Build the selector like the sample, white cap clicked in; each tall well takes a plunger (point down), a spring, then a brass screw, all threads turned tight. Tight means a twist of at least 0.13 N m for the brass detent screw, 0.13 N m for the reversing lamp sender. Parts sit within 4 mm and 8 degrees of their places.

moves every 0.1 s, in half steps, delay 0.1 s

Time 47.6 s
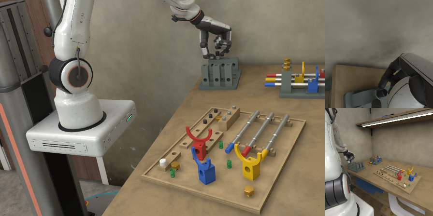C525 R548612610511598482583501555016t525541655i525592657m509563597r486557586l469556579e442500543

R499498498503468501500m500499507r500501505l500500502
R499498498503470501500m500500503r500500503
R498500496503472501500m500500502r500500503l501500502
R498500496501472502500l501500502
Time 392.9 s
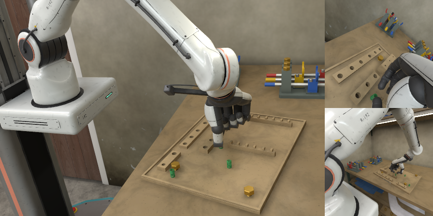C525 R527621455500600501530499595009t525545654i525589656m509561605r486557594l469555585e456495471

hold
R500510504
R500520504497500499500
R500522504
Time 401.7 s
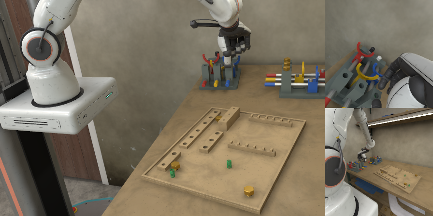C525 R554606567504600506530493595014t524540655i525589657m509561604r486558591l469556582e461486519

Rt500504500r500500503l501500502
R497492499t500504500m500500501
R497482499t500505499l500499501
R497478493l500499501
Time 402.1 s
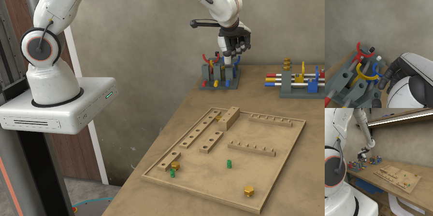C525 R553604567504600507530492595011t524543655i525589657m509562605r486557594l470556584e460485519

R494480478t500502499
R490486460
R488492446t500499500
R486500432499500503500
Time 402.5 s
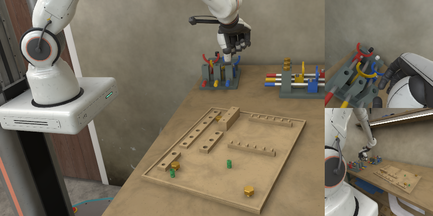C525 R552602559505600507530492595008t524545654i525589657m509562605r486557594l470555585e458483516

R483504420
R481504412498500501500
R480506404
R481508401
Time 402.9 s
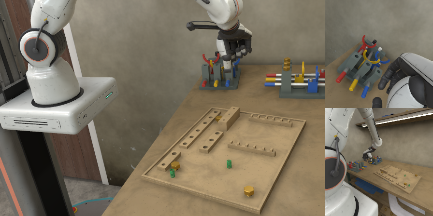C525 R549603540505600506530493595009t524545654i525589657m509562605r486557594l470555585e456482509

R478510400497500503500
R477510398
R480510399
R480510399497498503500
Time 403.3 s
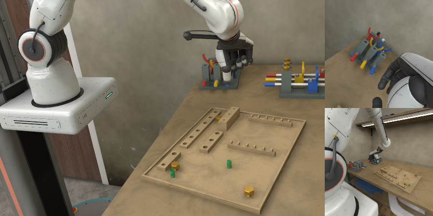C525 R545605518504600505531494595009t524545654i525589657m509562605r486557594l470555585e455482500

R481510401
R481512401496500502500
R481512401
R481512401497500503500
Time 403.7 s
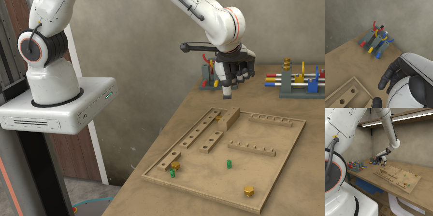C525 R541608496504600505530495595009t524545654i525589657m509562605r486557594l470555585e456485491

R480512399
R482514398496500502500
R482512398
R481512401496500502500
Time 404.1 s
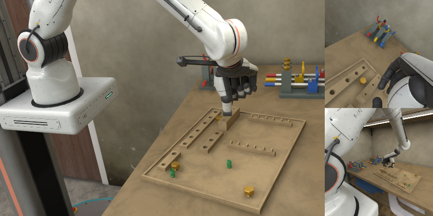C525 R536611471503600503530496595009t524545654i525589657m509562605r486557594l470555585e456489481

R480514399
R480514404496500502500
R480516405
R483516411497500503500
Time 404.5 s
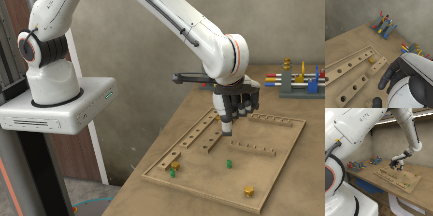C525 R533614452502600502530497595009t524545654i525589657m509562605r486557594l470555585e456496470

R485514419
R488514431
R489514443
R491516458
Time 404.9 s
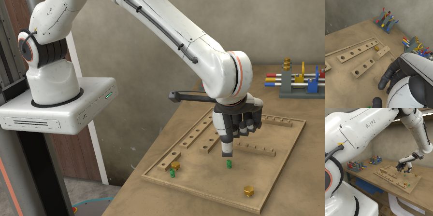C525 R530618436501600502530498595009t524545654i525589657m509562605r486557594l470555585e457504462

R495516474
R498512490
R498504496
R498500501497500499500
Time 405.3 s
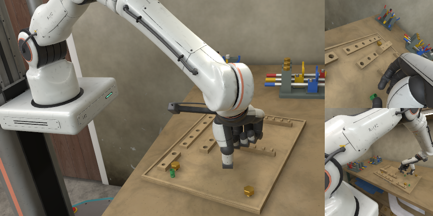C525 R529621432501600502530498595009t524545654i525589657m509562605r486557594l470555585e458507460

hold
hold
R499508503498500501500
R498520505
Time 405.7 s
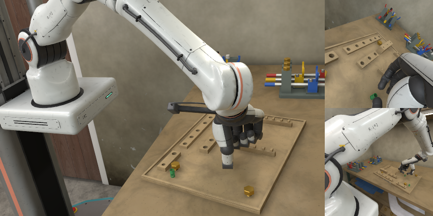C525 R529621432501600500530499595009t524545654i525589657m509562605r486557594l470555585e458507460

R498522505
R499514503
R498506501
R498500501
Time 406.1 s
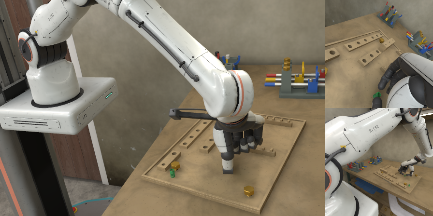C525 R529625433500600500530500595009t524545654i525589657m509562605r486557594l470555585e459508459

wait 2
Rt500503500i500497500
Rt500505500i500495500
Ri500495500
Rt500503500i501494500
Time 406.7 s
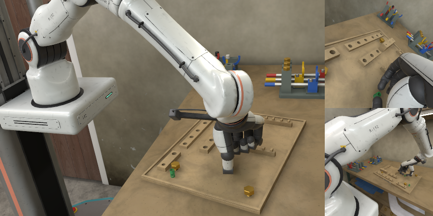C525 R529625432501600500530500595004t524548654i525586657m509562605r486557594l470555585e458508459

Rt500502500i501494499
Rt500502500i501494499
Rt500499500i500498500
Rt500501499i500498499m500500499r500500499l501500499
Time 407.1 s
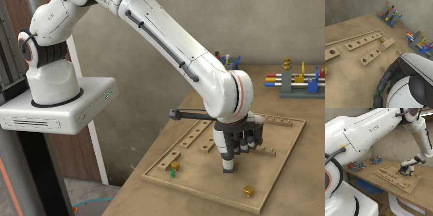C525 R529625432501600500530500595000t524550655i526580657m509561605r486557594l470555585e458508459

Rt501504498i501496498m500500496r500500496l501501497
Rt501506497i501494497m500500495l501501496
Ri501495497m500500495r500500496l501501496
Rt501507498i501494498m500500495r500500496l501501496
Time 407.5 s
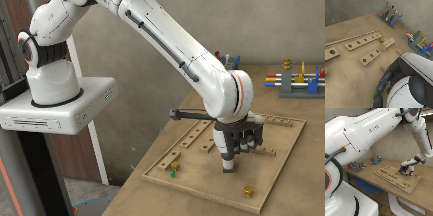C525 R529625432501600500530500595000t524550654i526579656m509562601r486557590l470556581e458508459

Ri501494498m500500496r500500496
Rm500500496r500501496l500501497
Ri501494497m500500496r499501496l500500497
hold
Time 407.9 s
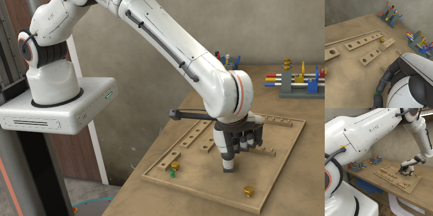C525 R529625432501600500530500595000t524551654i526579657m509562595r486558585l470558577e458508459

Rm500500496r499501496l500501497
hold
Rm500501497r500501497l500501498
R498496501m500502498r500502498l500501498
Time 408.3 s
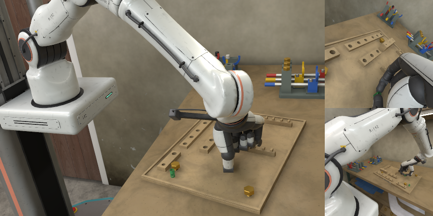C525 R529625432501600500530500595000t524551654i527579657m509562591r486559581l469558574e458508459

R498486501
R499476503
R500472513
R501474526
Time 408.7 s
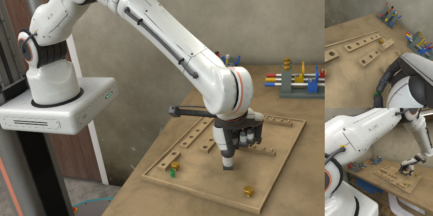C525 R529622433501600500530500595000t524551654i527579657m509564589r486560580l469559572e458505461

R502478543
R504480560
R506480574
R508478584
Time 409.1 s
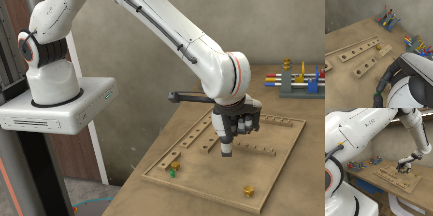C525 R530618443501600500530500595000t524551654i527579657m509564589r486560580l469559572e457498468

R508478593502498499500
R509480600
R508480602504500498500
R508480602
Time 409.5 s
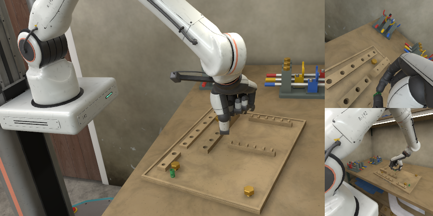C525 R532613465501600500530500596000t524551654i527579657m509564589r486560580l469559572e455489479

R507480600
R508482602504500500500
R508482602
R509482601
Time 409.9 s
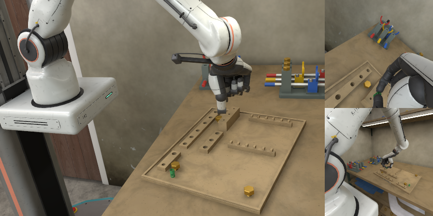C525 R534610487501600502530498595000t524551654i527579657m509564589r486560580l469559572e454484489

R509482600
R508482602504500498500
R507482600
R509482601504500498500
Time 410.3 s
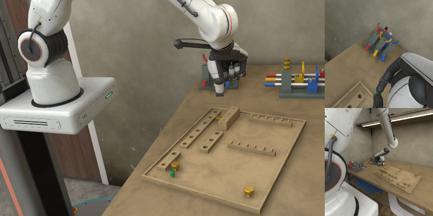C525 R537606510500600502530498595000t524551654i527579657m509564589r486560580l469559572e452480499

R509484600
R509484600503500497500
R509484600
R509484600504500498500
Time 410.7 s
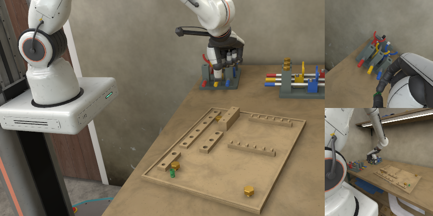C525 R539603533501600503530497595000t524551654i527579657m509564589r486560580l469559572e451478508

R509484600505500497500
R508486598
R508488589
R506490579504500498500
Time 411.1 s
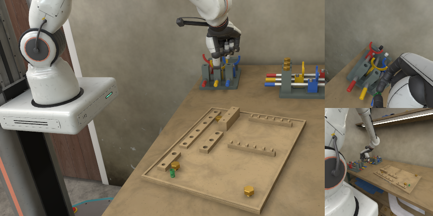C525 R541600555501600505530495595000t524551654i527579657m509564589r486560580l469559572e451478515

R506494566
R506498555
R503506536
R501512517
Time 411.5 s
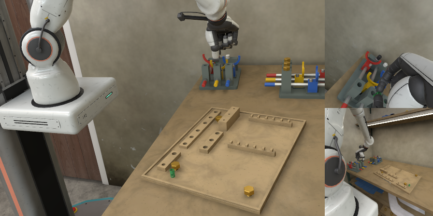C525 R542600569501600505530495595000t524551654i527579657m509564589r486560580l469559572e452479520

R500510504
R497502499
hold
hold
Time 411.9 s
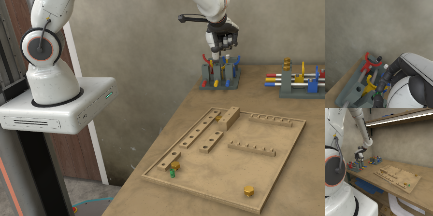C525 R542602571501600506530494595000t524551654i527579657m509564589r486560580l469559572e453480520

hold
hold
R499502498505502496500
R499504498507502492500
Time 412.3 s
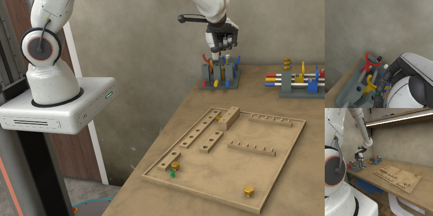C525 R543602571503600507530492595000t524551654i527579657m509564589r486560580l469559572e453480520

R498506496
R497506497
R497508499
R497508499
